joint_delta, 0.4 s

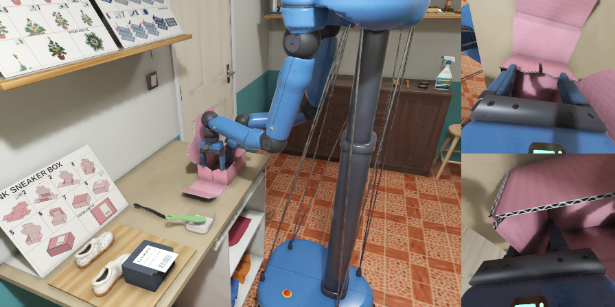R joints -22 -1 88 -9 -67 25, 484 -87 37, 38 -1 -93, 2 100 0, 39. L joints -15 8 90 0 -99 -74, 468 108 92, -1 0 -100, 100 1 -1, 83. Torso joints 796. Base. Camera -153 1226 807, 38 -80 -46, -91 -41 -3

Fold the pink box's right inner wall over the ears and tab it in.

R514497491505512486484 L501500491501509499501 T499 B500500500
